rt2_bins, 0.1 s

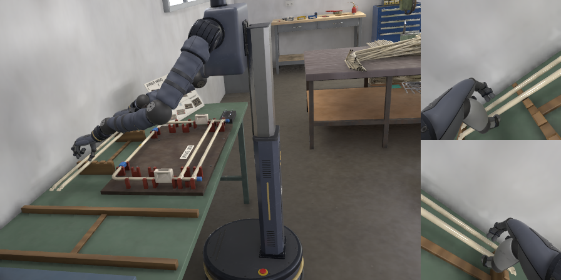R 690 -96 907, 34 1 -94, 94 2 34, 39, tips 15 20 125, 24 73 126, 6 74 125, -10 40 66, -21 39 59. L 670 282 925, 34 1 -94, -94 -2 -34, 38, tips 15 -21 124, 23 -74 125, 6 -73 125, -10 -40 66, -21 -39 60. Base. Camera -301 1628 1562, 25 -89 -37, -97 -23 -11

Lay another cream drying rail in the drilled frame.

0 128 128 127 128 128 128 151 128 128 128 128 128 128 128 128 128 128 128 128 128 128 128 130 129 123 128 128 128 154 128 128 128 128 128 128 128 128 128 128 128 128 128 128 128 128 128 128
